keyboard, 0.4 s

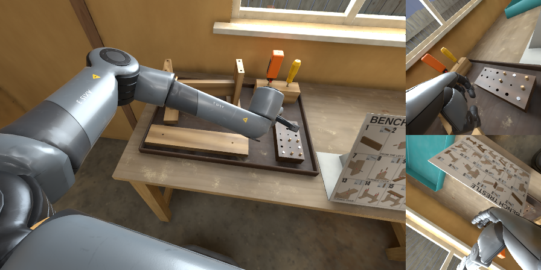R 588 216 354, 26 -1 97, 0 100 1, 91, tips 17 -7 123, 28 100 125, 6 101 124, -17 100 121. L 231 520 420, 0 100 1, -58 0 -82, 7, tips 17 -30 107, 25 -63 109, 6 -44 75, -13 -40 67. Base. Camera 1465, 0 80 60, 100 0 0

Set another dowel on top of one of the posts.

L> d73 f26 s9 e2
